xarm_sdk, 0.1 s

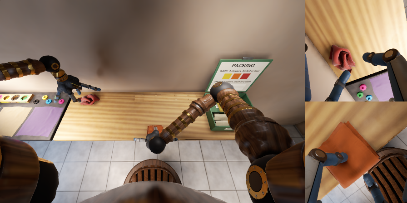R 354 -19 11, 37 0 -93, -93 1 -37, 61, tips 0 -40 179, 146 0 157, 0 40 178, -146 0 158. L 601 524 197, 0 0 -100, -94 -34 0, 49, tips 0 35 179, 145 0 159, 0 -34 179, -144 0 160. Base. Head 0 56. Camera 107 3 872, 56 0 -83, 0 -100 0
right.set_servo_cartesian([354.0, -19.4, 11.5, -158.4, 0.0, -90.3])
right.set_gripper_position(264)
right.move_thumb(0.0, -40.0, 178.5)
right.move_index(145.6, 0.0, 157.3)
right.move_middle(-0.1, 40.2, 178.4)
right.move_ring(-145.8, 0.1, 157.6)
left.set_servo_cartesian([601.0, 524.2, 197.2, -179.9, -0.3, -70.1])
left.set_gripper_position(215)
left.move_thumb(0.0, 34.6, 178.9)
left.move_index(144.8, 0.0, 158.8)
left.move_middle(0.2, -34.3, 178.8)
left.move_ring(-143.6, 0.0, 159.7)
base.move(0.0, 0.0, 0.0)
head.move(-0.1, 56.0)

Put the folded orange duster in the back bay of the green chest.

right.set_servo_cartesian([359.9, -19.5, 11.0, -158.5, 0.0, -90.3])
right.move_thumb(0.0, -39.9, 178.5)
right.move_index(145.3, 0.0, 157.7)
right.move_middle(0.0, 39.5, 178.4)
right.move_ring(-145.0, 0.1, 157.8)
left.set_servo_cartesian([601.0, 524.3, 197.1, -179.9, -0.3, -70.1])
left.move_thumb(0.0, 33.8, 178.9)
left.move_index(145.6, 0.0, 158.4)
left.move_middle(0.2, -33.7, 178.8)
left.move_ring(-146.3, 0.0, 156.9)
